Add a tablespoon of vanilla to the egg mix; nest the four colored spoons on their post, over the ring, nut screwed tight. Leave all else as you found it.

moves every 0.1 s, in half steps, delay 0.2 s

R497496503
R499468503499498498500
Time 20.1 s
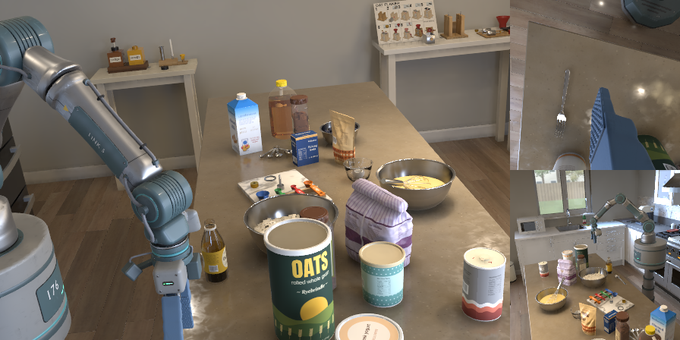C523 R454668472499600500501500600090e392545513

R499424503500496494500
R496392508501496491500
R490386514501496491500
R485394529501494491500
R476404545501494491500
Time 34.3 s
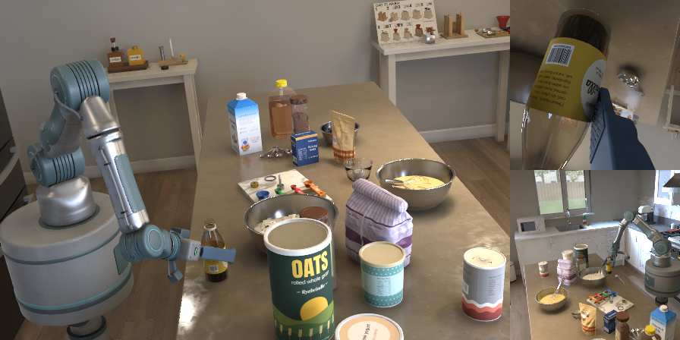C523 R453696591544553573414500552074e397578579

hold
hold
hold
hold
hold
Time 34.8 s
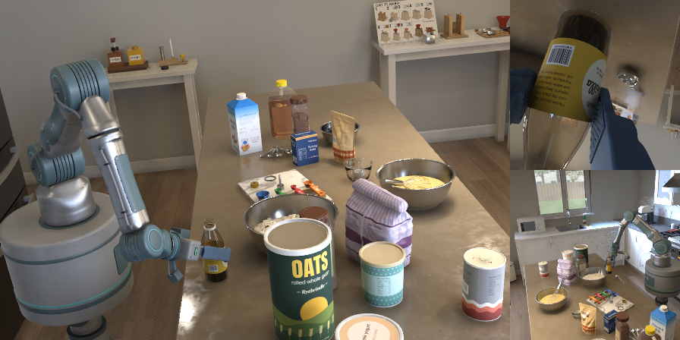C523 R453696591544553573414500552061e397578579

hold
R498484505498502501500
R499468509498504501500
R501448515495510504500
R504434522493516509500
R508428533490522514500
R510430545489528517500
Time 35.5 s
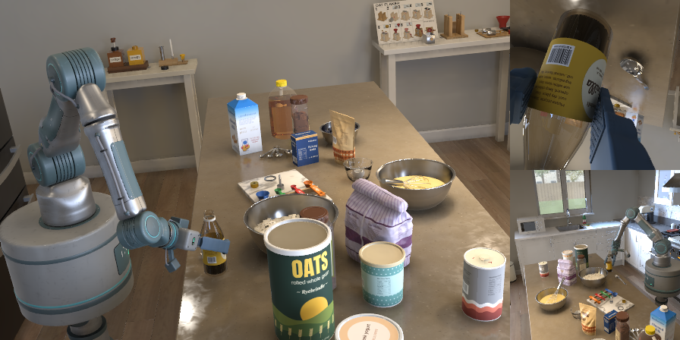C523 R453689593546556569417499556061e394573583

R512438555489530517500
R513448565490530519500
R516462575490530520500
R518472585492530520500
R520480597494530519500
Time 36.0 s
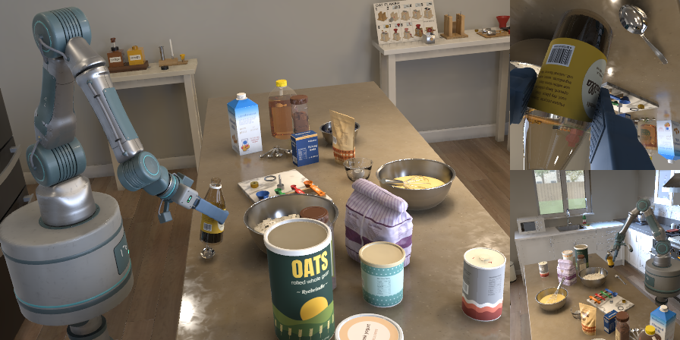C523 R457674606551571549436492577061e383553609

R520486603494530519500
R520492608497528520500
R521496610499528520500
R521498605500528519500
R520496603500526519500
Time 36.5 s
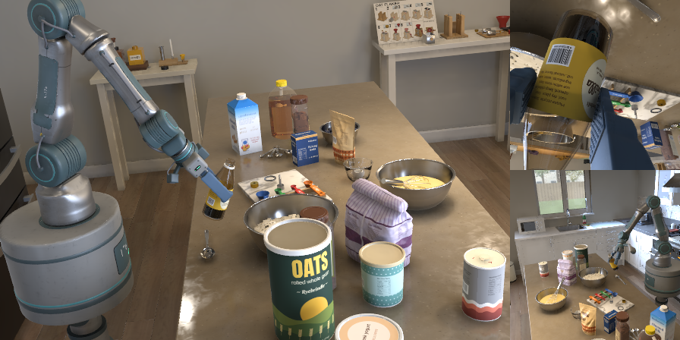C523 R462672633546583531462487592061e375545631

R519494599503526520500
R516496598505526519500
R517496600507526519500
R519496606507528519500
R520498608507530521500
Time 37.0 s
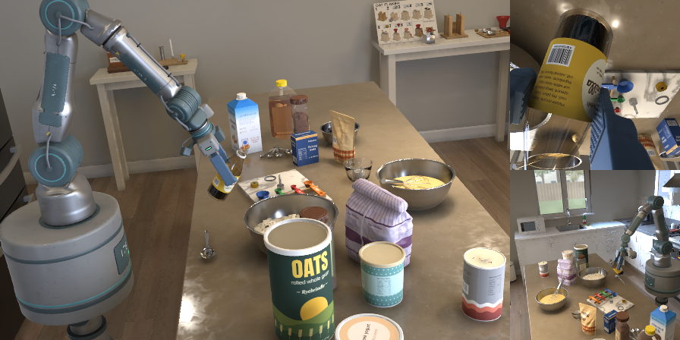C523 R468672659536591521489482598061e377545642

R518502608508530523500
R516510603510532522500
R515518595512532521500
R514528586512532521500
R512536574514532521500
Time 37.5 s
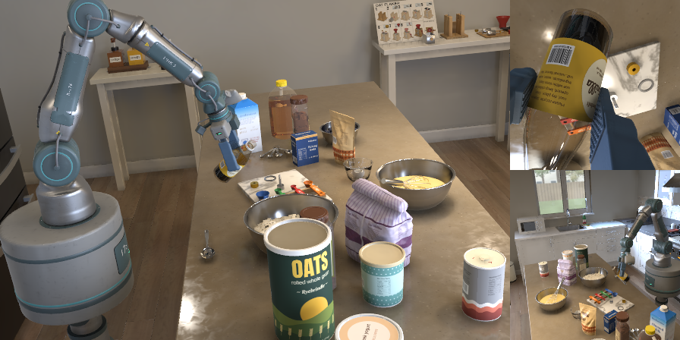C523 R474674687524596518520477595061e388550652

R511548564516532520500
R507556555516530520500
R505556543515528518500
R505544530513522512500
R501526515509514507500
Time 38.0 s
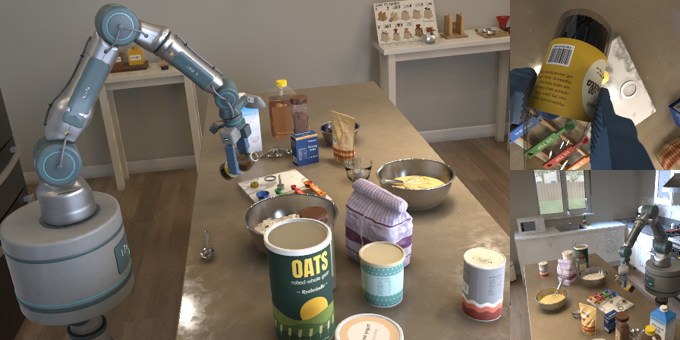C523 R477687706512596524550474582061e403559663

R499508503
hold
R499496496501502502500
hold
hold
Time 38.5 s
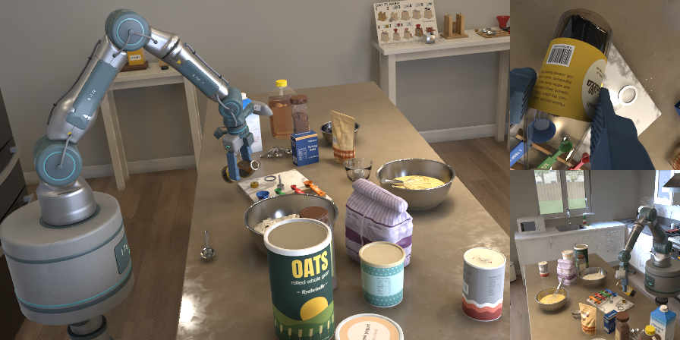C523 R478692710510596528558472576061e408564665

R497500497501500504500
R497504497504500505500
R497510497507500508500
R496514499510500511500
R494518500513500512500
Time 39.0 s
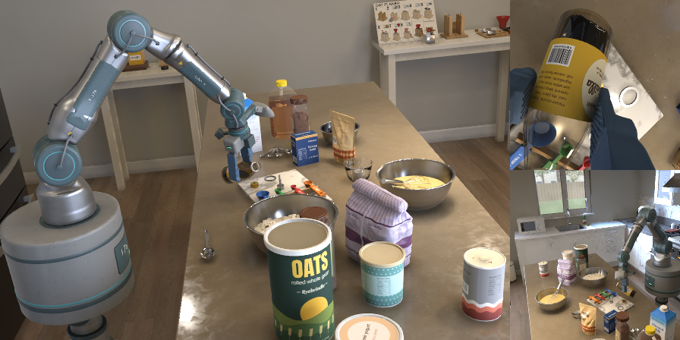C523 R478693710507595530560472575061e410565665

R496520499516500514500
R495522498516500515500
R495522498516500515500
R495520498514500514500
R495516498510500511500
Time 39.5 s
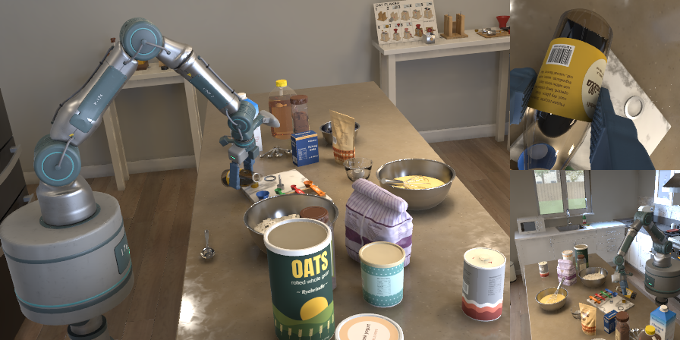C523 R477700710495591541563471571061e417570663

R497510497507500508500
R497504499506500506500
R497500499
hold
hold
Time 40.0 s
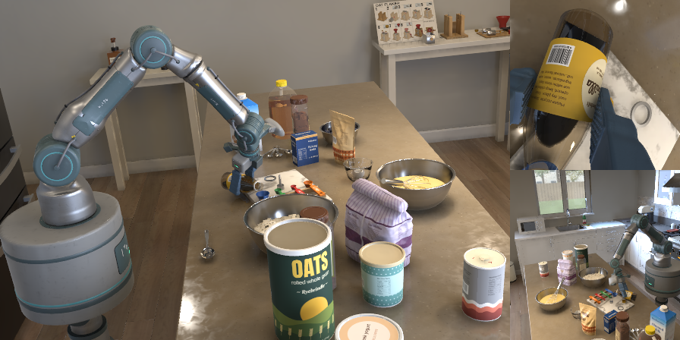C523 R477704710488586549566470569061e423576662

R497496497
hold
hold
R499496496
R498496494
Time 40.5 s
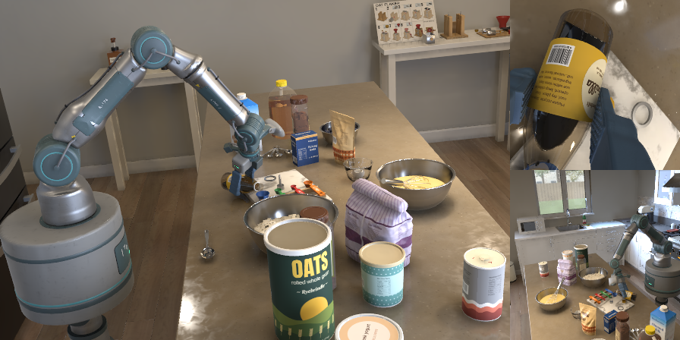C523 R477704710488586549566470569061e424576661

hold
hold
hold
hold
hold
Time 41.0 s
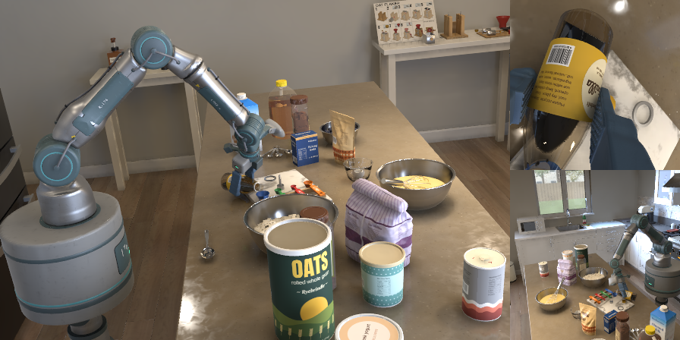C523 R477704710488586549566470569061e424576661

hold
hold
hold
hold
hold
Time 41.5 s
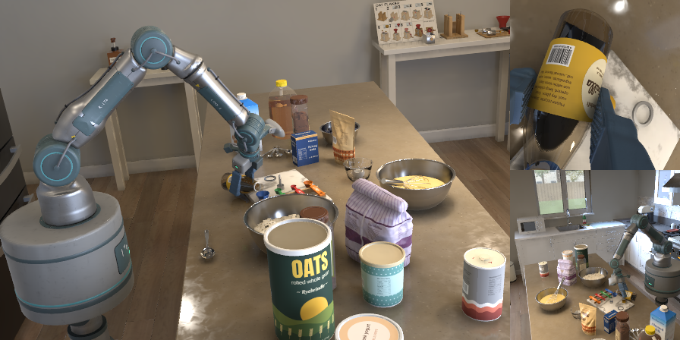C523 R477704710488586549566470569061e424576661

hold
hold
hold
hold
hold
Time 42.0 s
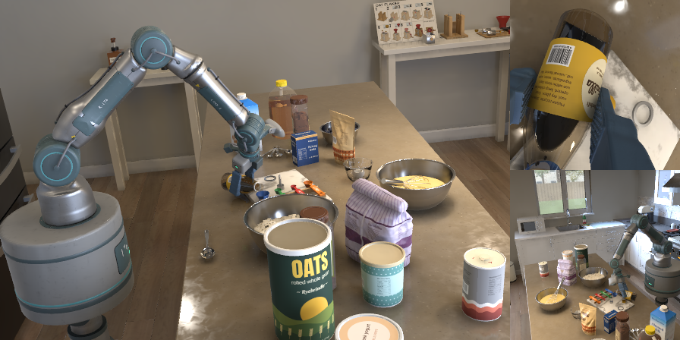C523 R477704710488586549566470569061e424576661

hold
R497494499503500501500
R497494499503500503500
R500494500504498505500
R500494500506498504500
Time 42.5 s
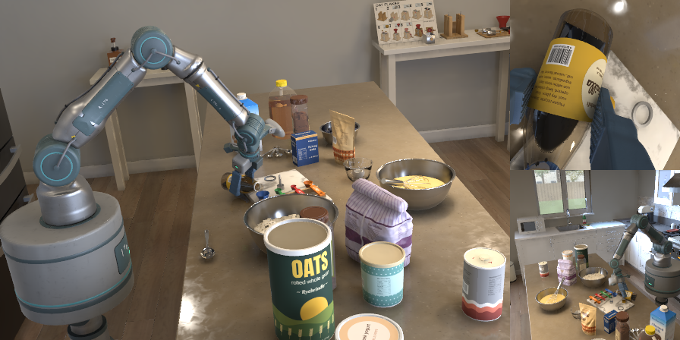C523 R477704710488586550566470569061e424576661

R500494500506500504500
R498492501506500504500
R498492501504500505500
R498494501504500505500
R498494501506500504500
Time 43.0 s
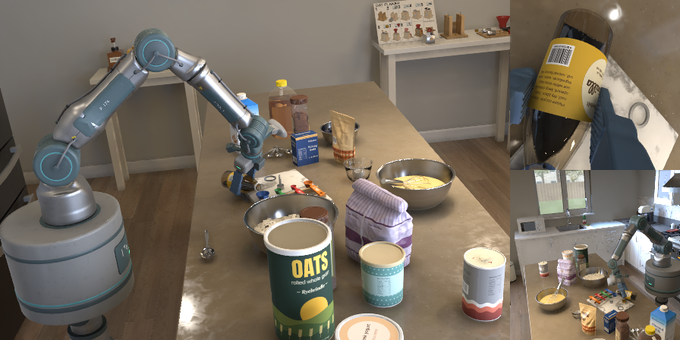C523 R477703710484583553567469568061e425578660

R500494500505500502500
hold
hold
hold
R497494499501500502500
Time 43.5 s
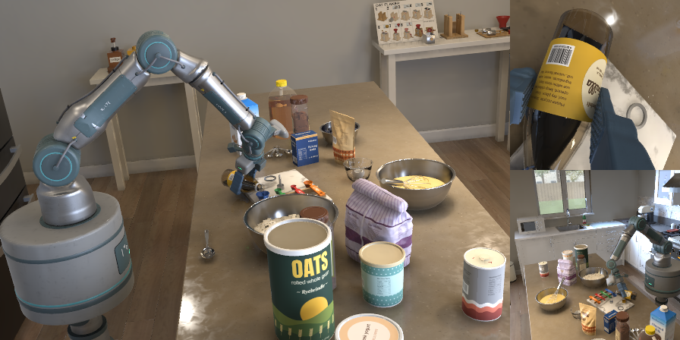C523 R477703711482581556568469567061e427579659

hold
hold
hold
R499494496501500502500
hold
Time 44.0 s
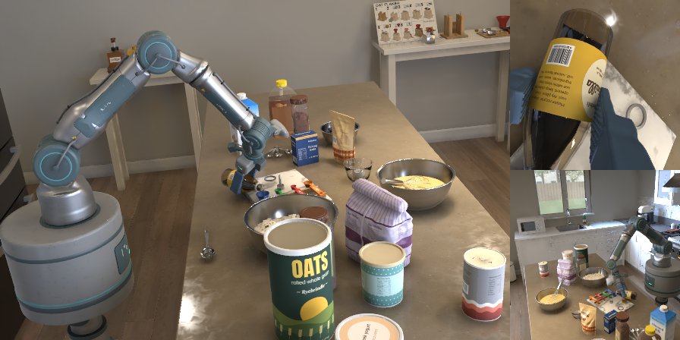C523 R477702711482581556568469567061e427579659

R499496498503500501500
R497496499
hold
hold
hold
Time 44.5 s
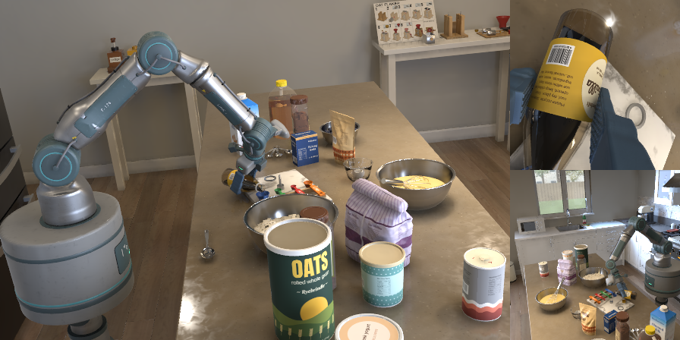C523 R477702711481580557568469566061e427580659

R497494499501500502500
hold
hold
hold
hold
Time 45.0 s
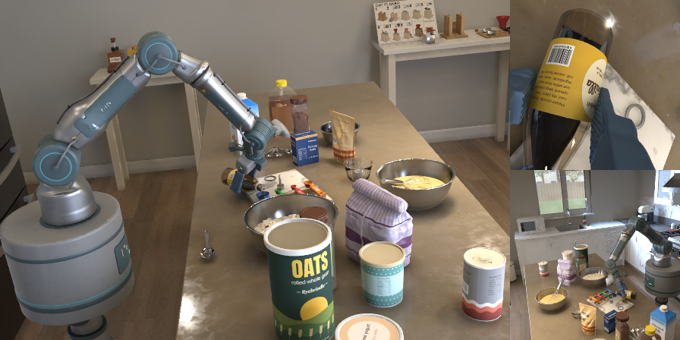C523 R477702711480580557568469566061e427580659

hold
hold
hold
hold
hold
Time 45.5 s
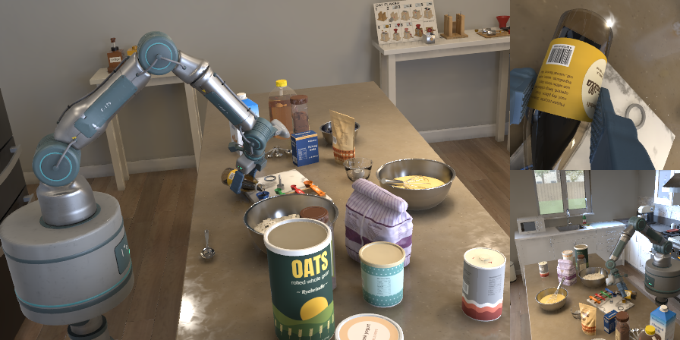C523 R477702711480580557568469566061e427580659

hold
hold
hold
hold
hold
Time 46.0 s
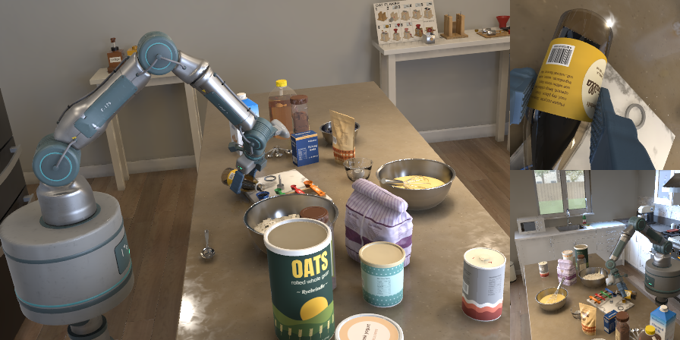C523 R477702711480580557568469566061e427580659

hold
hold
hold
hold
hold
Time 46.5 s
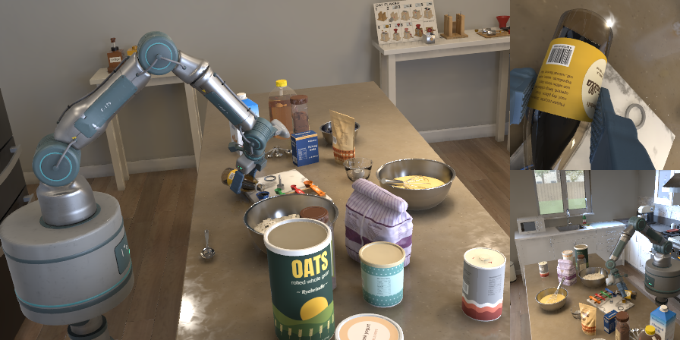C523 R477702711480580557568469566061e427580659

hold
hold
R497502497494500496500
R497506499490500491500
R496502499493500492500
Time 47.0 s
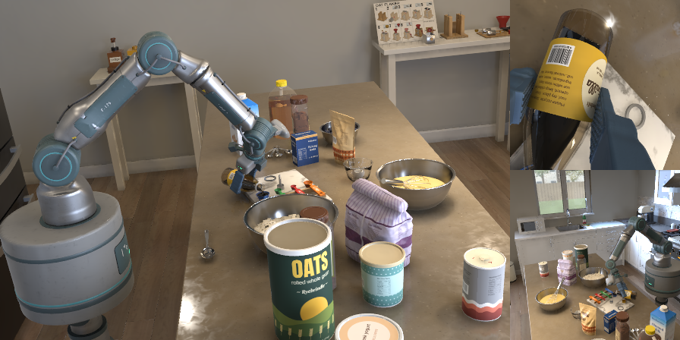C523 R477702711481580557568469566061e427580659

hold
hold
R499496498
hold
hold
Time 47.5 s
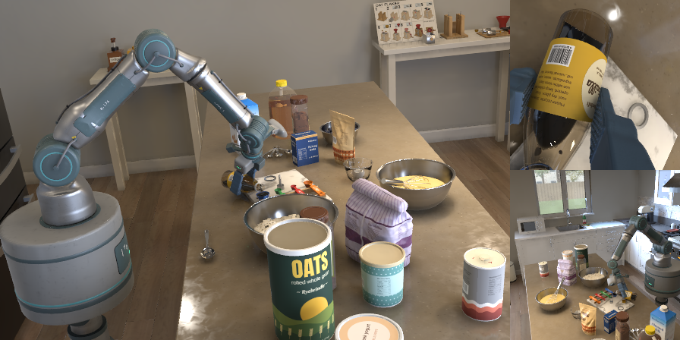C523 R477703711484583554567469568061e426578660

hold
hold
hold
hold
hold
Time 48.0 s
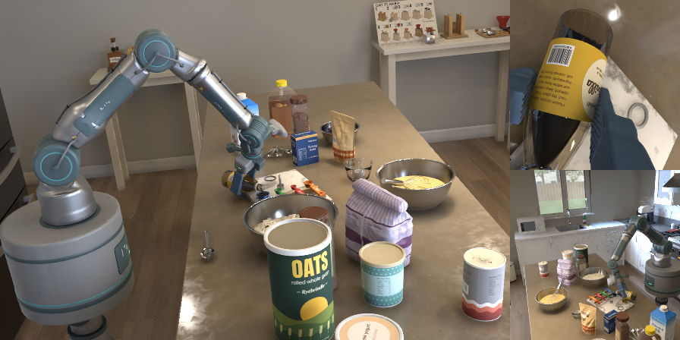C523 R477703711484583554567469568061e426578660

hold
hold
hold
hold
hold
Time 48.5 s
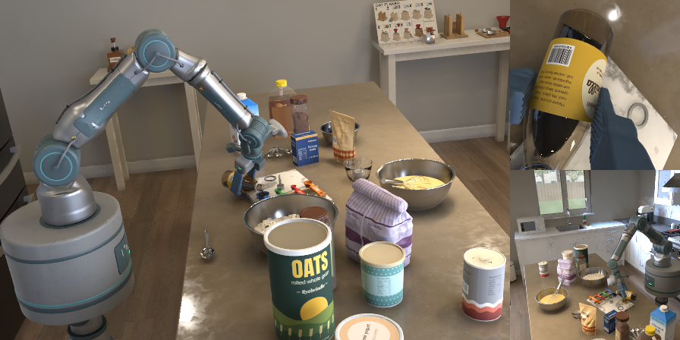C523 R477703711484583554567469568061e426578660

hold
hold
hold
hold
hold
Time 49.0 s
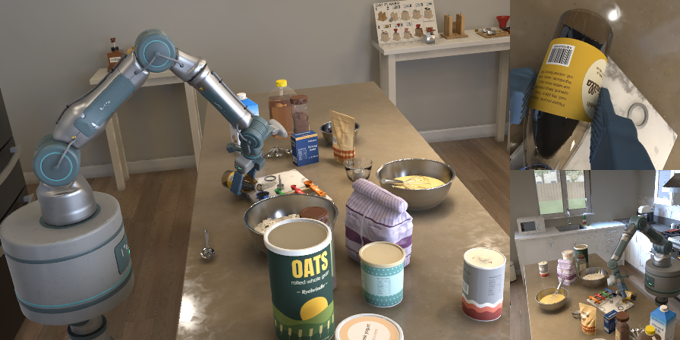C523 R477703711484583554567469568061e426578660

hold
hold
hold
hold
hold
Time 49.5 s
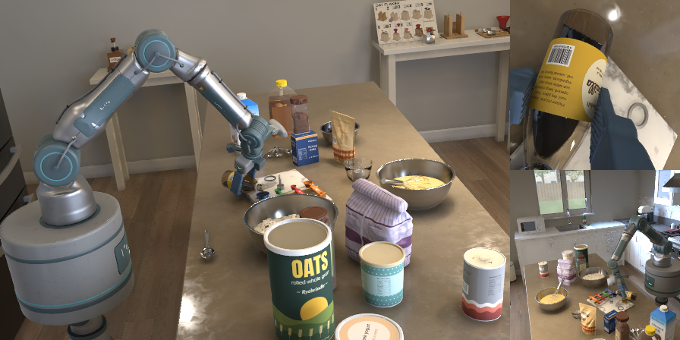C523 R477703711484583554567469568061e426578660

hold
hold
hold
hold
hold
